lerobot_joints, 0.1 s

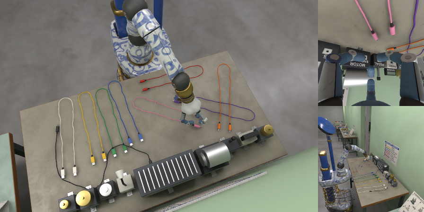R joints 25 19 40 109 -7 24 -71, 589 122 91, 49 24 -84, -2 96 27, 30, tips 0 -23 133, 20 12 133, -20 12 133. Torso joints 402. Base. Camera 858 -187 1086, -37 15 -92, 33 94 2
{"j1.pos": 24.8, "j2.pos": 19.1, "j3.pos": 39.6, "j4.pos": 109.5, "j5.pos": -7.5, "j6.pos": 23.6, "j7.pos": -71.3, "grip.pos": 21, "thumb_x.pos": 0.0, "thumb_y.pos": -23.4, "thumb_z.pos": 132.8, "index_x.pos": 20.3, "index_y.pos": 11.6, "index_z.pos": 132.5, "middle_x.pos": -19.8, "middle_y.pos": 11.5, "middle_z.pos": 132.6, "t1.pos": 402.1, "forward.pos": 0.0, "left.pos": 0.0, "turn_left.pos": 0.0}

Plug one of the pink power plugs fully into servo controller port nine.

{"j1.pos": 32.7, "j2.pos": 23.7, "j3.pos": 47.5, "j4.pos": 108.8, "j5.pos": -5.1, "j6.pos": 24.7, "j7.pos": -84.8, "grip.pos": 21, "thumb_x.pos": 0.0, "thumb_y.pos": -23.5, "thumb_z.pos": 132.9, "index_x.pos": 20.5, "index_y.pos": 11.2, "index_z.pos": 132.4, "middle_x.pos": -20.4, "middle_y.pos": 11.5, "middle_z.pos": 132.8, "t1.pos": 402.1, "forward.pos": 0.0, "left.pos": 0.0, "turn_left.pos": 0.0}
